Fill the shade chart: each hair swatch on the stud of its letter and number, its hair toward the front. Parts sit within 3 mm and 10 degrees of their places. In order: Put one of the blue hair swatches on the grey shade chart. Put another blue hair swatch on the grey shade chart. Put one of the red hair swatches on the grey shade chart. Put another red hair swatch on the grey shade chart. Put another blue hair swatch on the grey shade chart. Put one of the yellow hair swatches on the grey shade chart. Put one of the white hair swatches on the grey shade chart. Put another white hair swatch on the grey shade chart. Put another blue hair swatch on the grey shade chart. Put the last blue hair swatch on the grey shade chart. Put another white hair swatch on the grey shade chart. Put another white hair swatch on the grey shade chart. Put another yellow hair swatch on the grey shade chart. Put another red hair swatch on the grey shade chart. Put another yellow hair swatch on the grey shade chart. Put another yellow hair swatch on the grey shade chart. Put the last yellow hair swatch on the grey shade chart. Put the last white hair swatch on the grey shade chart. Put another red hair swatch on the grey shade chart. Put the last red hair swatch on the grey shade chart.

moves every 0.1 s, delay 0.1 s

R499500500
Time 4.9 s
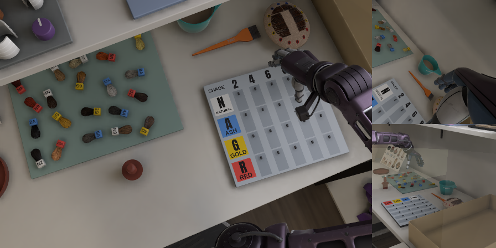C577 R551708325500600500448500585081t513490603i518589604m503590605r489590602l476588586e592660246

Rm500499500
Ri498500500m500484499r500491501l500498501
Ri496500500m500463488r500464495l502480506
Ri496500500m501452468r502446473l505455497
Ri497500500m502463463r502455456l506448474
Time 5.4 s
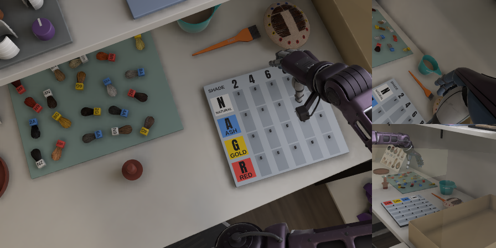C577 R551708325500600500448500585074t513490603i515589604m503564600r489568602l477577590e592660246

Rm502483472l504465460
hold
Rm500498494l500499486
Rt500501500i500499500m500499496r500500495l500501495
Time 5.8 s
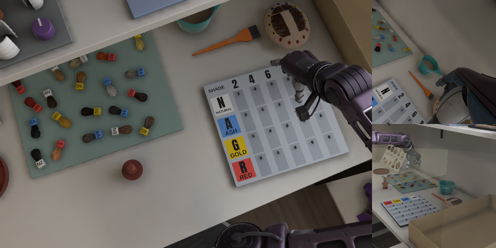C577 R551708325500600500448500585061t513489603i513589604m505537566r491533560l482532553e592660246

R495501503499500501500t500511501i500489501
R489503508497501504500t500512501i500487501
R484505513495503508500t500515501i500485501
R482506516493504511500t500513500i500487500
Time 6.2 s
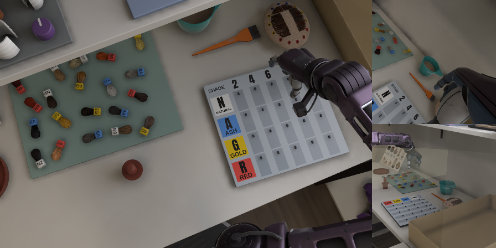C577 R548709327496600497449500586045t513500604i513578605m505536563r491533555l482533550e592661249

R480507517492504514500t500513500i500487500
R479508516491505515500i500492500
R478508516490506516500t500506500m500500499
R477508516489506516500t500502500i500496500
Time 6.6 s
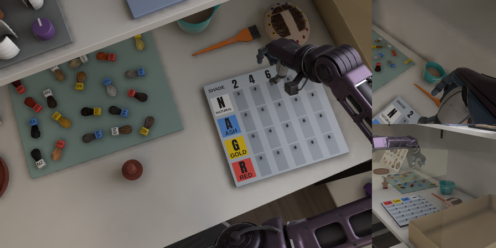C577 R540712334476596486454502589024t513513604i513564605m505536563r491533555l482533550e592667259

R476509516489506515500t500502500
R474510515488507515500t500501500i499500500
R470511515488507514500t500505499i500495499
R467512515488508513500t499500500i499500500
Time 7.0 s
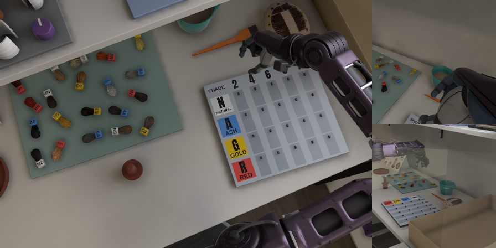C577 R530715340455585474462508592021t513515605i513562605m505536562r491533555l482533550e590676269

R462514514488509512500t500504499i500495499
R456516512487510510500t500499500i500501500
R450518508488511506500t500501500
R447518504490512501500
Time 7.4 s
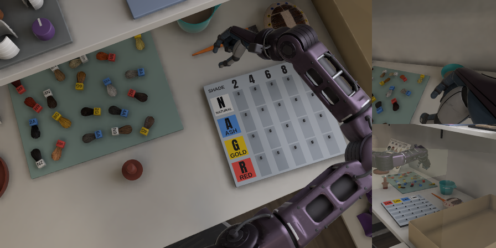C577 R513721345439572466471520594017t513518604i513559605m505536562r491533555l482533550e585691281

R445518499493513495500
R444519494496513490500
R447519490500513486500
R450519486503512485500e463513525
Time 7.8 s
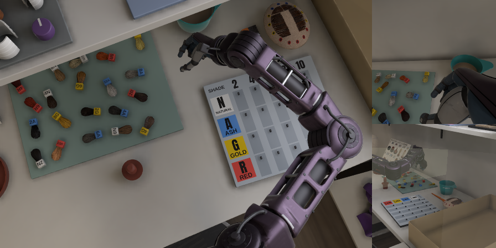C577 R491729344440574470490530595018t513518604i513560605m505536562r491533555l482533550e573707292

R456518484505511484500e465503523
R461518482506509485500e465495522
R465518481506508486500e467484521
R467520480506507486500e465468522
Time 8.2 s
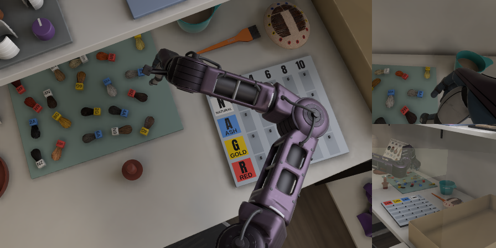C577 R474737338454587483509524597018t513518604i513560605m505536562r491533555l482533550e558710302

R469522480507506486500e460457521
R469529478507506486500e447454520
R469535475508506486500
R474540478507506487500e431471508
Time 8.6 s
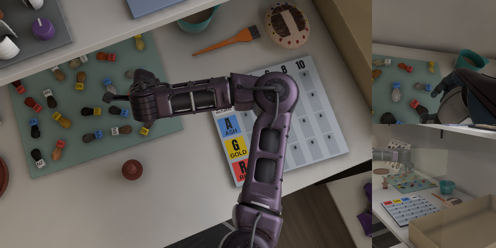C577 R462748331470595495521511597018t513518604i513560605m505536562r491533555l482533550e540695311

R479542482506504489500e436487502
R487539487504503493500e454498499
R494533491502501496500e468504497
R498520496e484503498
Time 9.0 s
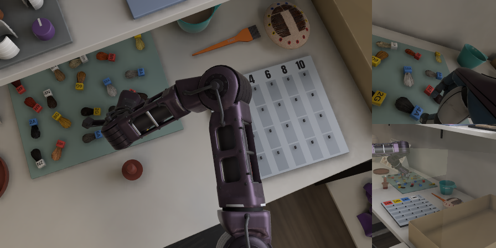C577 R454764325482598504527501596018t513518604i513560605m505536562r491533555l482533550e515688312

hold
hold
hold
hold
R500500498
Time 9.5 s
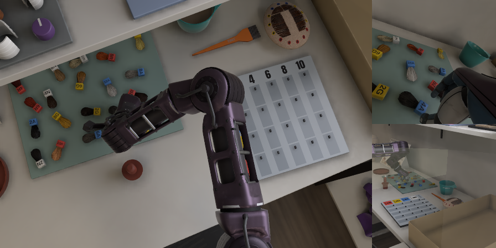C577 R454768324483599504527500596018t513518604i513560605m505536562r491533555l482533550e511689312

hold
R499504499500501500500
R498509500501501500500
R497513500
R497513500t500503500i500498500
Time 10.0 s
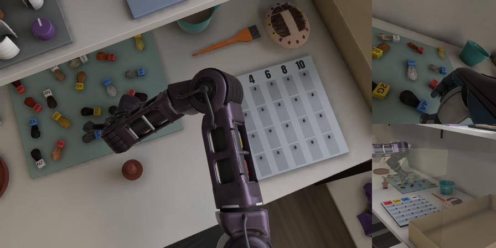C577 R454770324483599505527500596018t513518604i513560605m505536562r491533555l482533550e511691312

R498510499500501500500t500504500i500497500
R499506499
R499502499t500504500i500497500
Rt500503500i500497500
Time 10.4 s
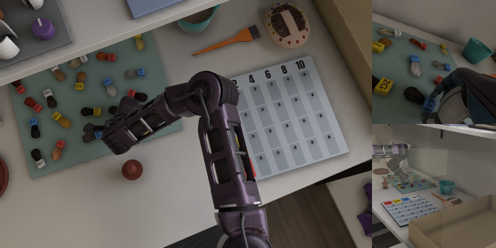C577 R453774324483599505528500596013t513521604i513558605m505536562r491533555l482533550e509694312

Rt500503500i500497500
Rt500503500i500497500
Rt500503500i500497500
Rt500503500i500499500
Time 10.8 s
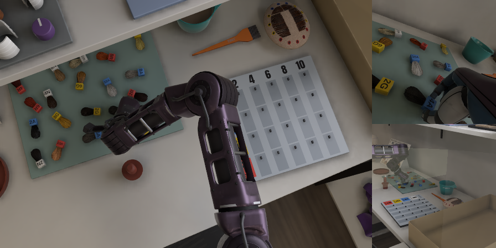C577 R453774324483598505528500596008t513525604i513555605m505536562r491533555l482533550e509694311

Rt500502499i500497499
Rt501507498i501493498m500500498r500501498l501500498
Rt501510497i502489497m500500497r500500497
hold
R499499498t501510497i501490497m500500497r500500498l501500498
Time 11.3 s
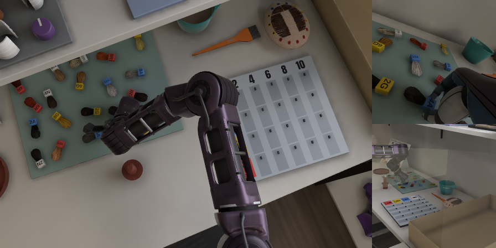C577 R453774324483598505528500596007t513526604i514554605m505536560r491534553l482533548e509694311

Rt501511497m500500497r500500498
Rr500500498l500500498
Rm500500497r500500498l500500498
hold
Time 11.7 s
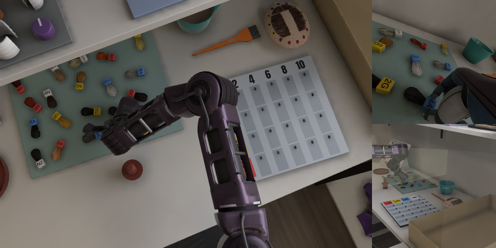C577 R453774324483598505528500596006t513526604i513554605m505536557r492533551l482533546e509694311

R500496499m500500497r500500498l500500498
R500486499
R504476500500499500500e504474500
R512470502499498499500m500501499r500501499l500501499e511464500
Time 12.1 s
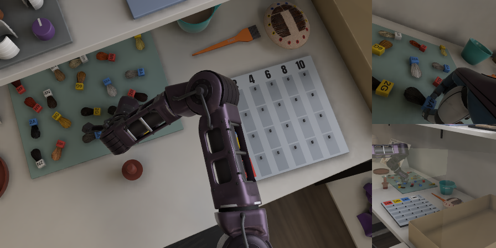C577 R453771324483598505528500596006t513526604i513554605m505536554r492533549l482533544e509693312

R523471504497496497500e524465500
R536476507494492495500
R545483509492488494500
R547490509491485495500m500501500r500501499l500501499e562494496
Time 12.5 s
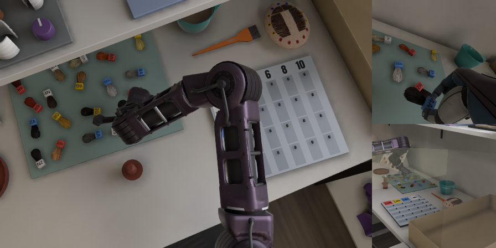C577 R464760326487599498520504598007t513526604i513554605m505537553r492534549l482534544e519680312

R543495507492483496500e562504493
R538497505492482497500e559513490
R535499504493481498500e557517486
R535500504494481499500r500501499e555519482
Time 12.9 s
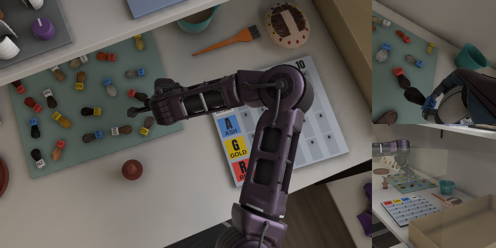C577 R481758329495599484497515599007t513526604i513554605m505538553r492535548l482535543e543681309

R534500503494480501500e549517479
R532499502495480502500e543512478
R530499502496480502500e538512478
R528500501496480503500
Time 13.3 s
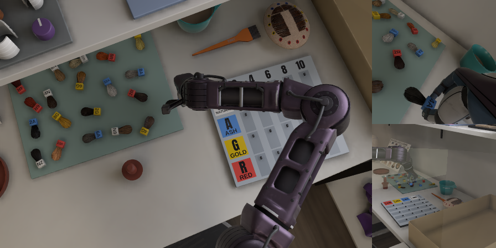C577 R495758330498597476470522593007t513526604i513554605m505538553r492536547l482535543e563687301

R528500501496480503500
R526500500497481504500
R525500500498481504500
R524500500498480504500
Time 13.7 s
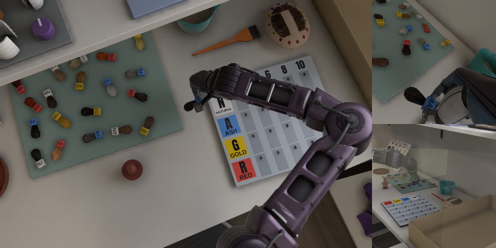C577 R506759330500596471445524580007t513526604i513554605m505538553r492536547l482535543e574691293

R524500500498480505500
R523499499499480505500
R523499499499480505500
R522500498500480505500
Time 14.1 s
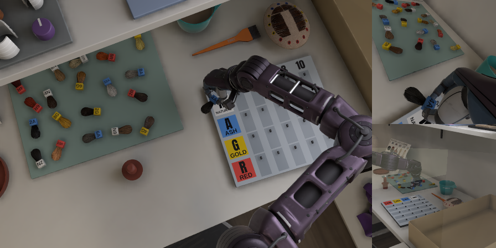C577 R516758330502595470424521562007t513526604i513554605m505538553r492536547l482535543e580693287

R521500499500480505500
R521500498500480505500
R520499498501480505500
R519500498501480505500
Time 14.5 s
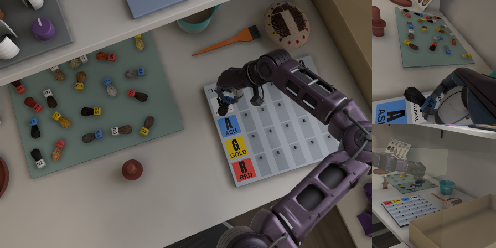C577 R525758330503595470409515538007t513526604i513554605m505538553r492536547l482535543e582694285

R519500498501480505500
R519500498502480505500
R520500497502480504500
R520501496502480504500
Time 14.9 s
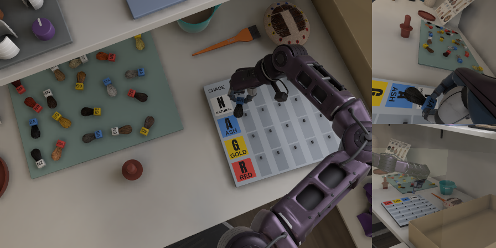C577 R534759329504596474401507512007t513526604i513554605m505538553r492536547l482535543e582694285

R521503496503480504500
R523505496503481504500
R524507496503482504500
R523511496503484503500
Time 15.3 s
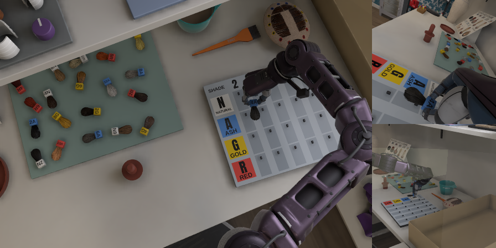C577 R543760328504598478401501485007t513526604i513554605m505538553r492536547l482535543e582694285

R520516496503488502500
R513521497502493500500
R506520499501496500500
R501511500
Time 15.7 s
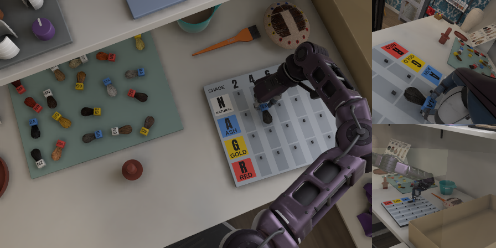C577 R550767327504598482404499471007t513526604i513554605m505538553r492536547l482535543e581696286

R500503499
hold
hold
R499501500500500499500
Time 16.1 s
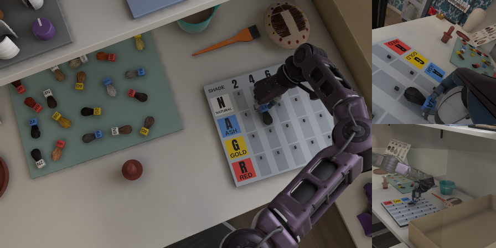C577 R550769327504598482405499470007t513526604i513554605m505538553r492536547l482535543e580696287

R499502500499500499500t500511497
R499503500
R499503500499499499500
R499503499
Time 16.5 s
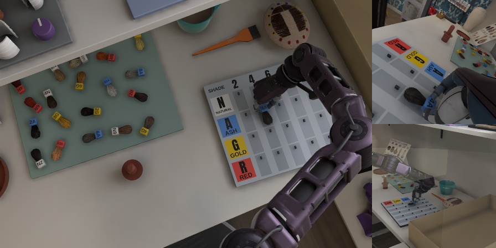C577 R550770327505598481405499470007t512526604i513554605m505538553r492536547l482535543e579697288

R500503499
R500504499
R500504500
R499503499
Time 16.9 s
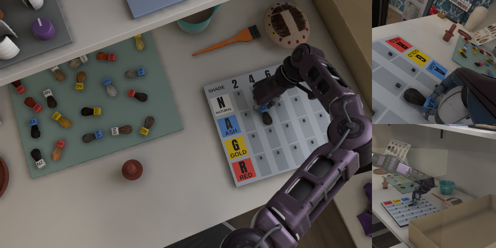C577 R550772327506598481405500469007t512526604i513554605m505538553r492536547l482535543e578697289

R499501499
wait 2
Rt501505499i501495499
R499499499t500499500i500499500
Rt500498500i500502500
Rt500496500i500504500
Rt500494500i500506500m500499502r500500501l500500501
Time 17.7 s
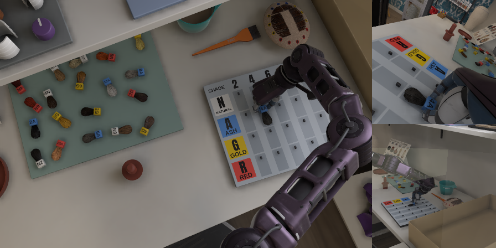C577 R550772327506598481405500469010t512524604i513555605m505538553r492536547l482535543e578697289

R499497499t501494500i500506500m500499505r500497503l501498503
R499488499i500503500r500498505l500499504
R498479499m500500505r500499503l501498505
R490475499m500500505r500500502
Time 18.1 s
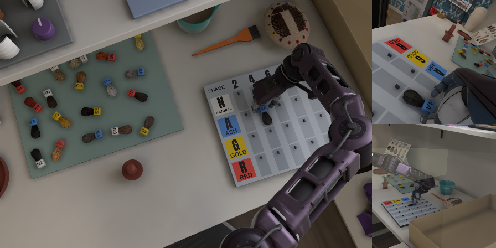C577 R550770327506598481405500469018t512518604i513561605m505537557r492533551l482534546e578697289

R479477498501500500500r500501503l501499503
R463483497502501501500
R451490496504501502500m500500501r500501503
R443495495505501502500r500500502l500500501
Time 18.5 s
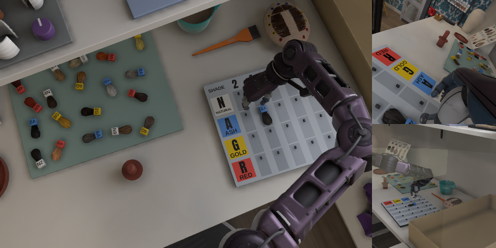C577 R540762327505598483405500470018t513518604i513561605m505537562r492534554l482533549e581695287

R441498495506501502500
R441499495506501502500
R441500495506500502500
R440500495506500503500
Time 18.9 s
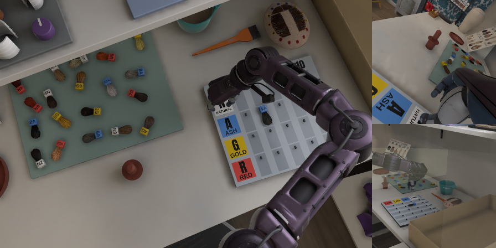C577 R517761325503600491404501470018t513518604i513561605m505537562r492534555l482533550e577695290

R439500495506501503500
R439500495506501502500
R440500494506501502500
R440500494506501503500
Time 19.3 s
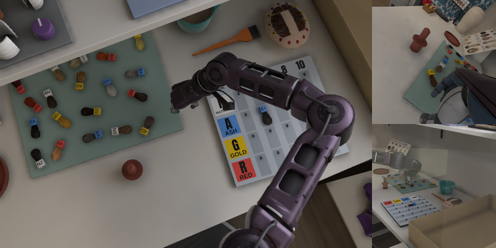C577 R493761324501600499404501471018t513518604i513561605m505537562r492534555l482533550e567695298

R440500494506501503500
R441500495507501502500
R440500495507501502500
R440500495506501502500
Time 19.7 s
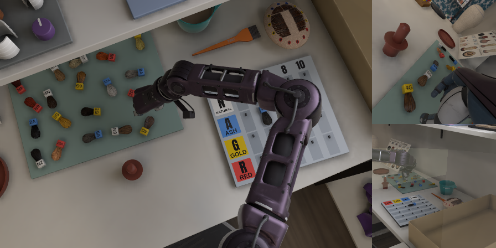C577 R469761322498600508404500472018t513518604i513561605m505537562r492534555l482533550e552695307

R441500495506501502500
R440500495507501502500
R440500495507501502500
R440500495507501502500
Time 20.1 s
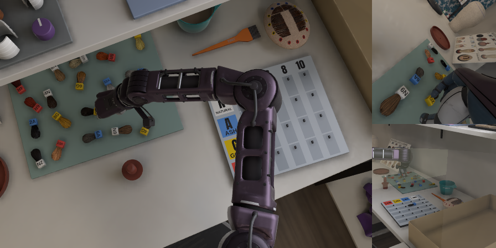C577 R444761321496599516404500473018t513518604i513561605m505537562r492534555l482533550e532695312

R441500495507500502500
R440500495507500502500
R441500495507501502500
R440500495507501502500
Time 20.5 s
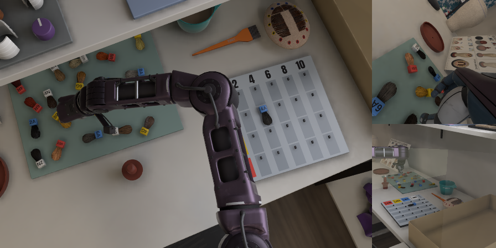C577 R420761320494597524404500474018t513518604i513561605m505537562r492534555l482533550e510697312

R441501495507501502500
R444506495506501502500e438487473
R451510496504501502500
R463512500504501502500
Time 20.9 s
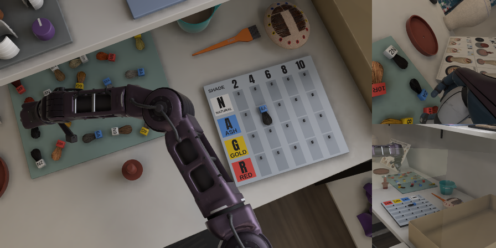C577 R398763318492595531403500475018t513518604i513561605m505537562r492534555l482533550e487698304

R478518499
R491513500
R497506500501500500500
R500501500
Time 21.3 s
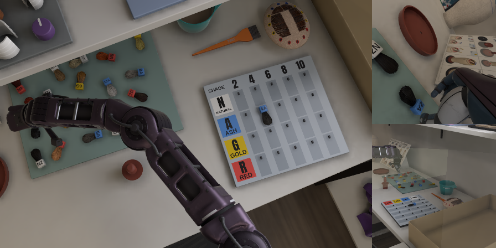C577 R389768318491594532403500475018t513518604i513561605m505537562r492534555l482533550e476703296

hold
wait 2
R501505500
R502510500
R502513500
